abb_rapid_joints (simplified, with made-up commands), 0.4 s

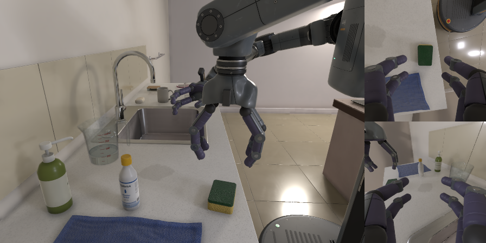R joints 74 47 -93 113 126 -8 37, 623 122 151, 28 93 -24, 96 -29 0, 75, tips 22 -47 176, 22 47 176, -22 47 176, -22 -46 176. L joints -5 114 -9 114 -73 68 -165, 473 387 137, 0 0 -100, -100 8 0, 86, tips 22 53 176, 22 -52 176, -22 -53 176, -22 53 176. Torso joints 637. Camera 462 858 386, 22 -91 -35, -97 -23 -1
T_ROB_R: MoveAbsJ [74.1,47.4,-92.7,112.9,126.5,-7.8,36.6], v10, fine, tool0;
T_ROB_R: g_MoveTo 74.6;
T_ROB_R: Set_thumb [22.5,-46.7,175.8];
T_ROB_R: Set_index [22.1,47.1,175.7];
T_ROB_R: Set_middle [-22.1,47.0,175.7];
T_ROB_R: Set_ring [-22.1,-46.4,175.8];
T_ROB_L: MoveAbsJ [-4.6,114.1,-9.1,114.3,-72.5,68.3,-164.7], v10, fine, tool0;
T_ROB_L: g_MoveTo 86.2;
T_ROB_L: Set_thumb [22.3,52.9,175.9];
T_ROB_L: Set_index [22.1,-52.5,175.7];
T_ROB_L: Set_middle [-22.1,-52.5,176.2];
T_ROB_L: Set_ring [-22.1,52.7,175.9];
Set_torso [637.1];

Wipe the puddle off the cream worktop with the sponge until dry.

Stop;
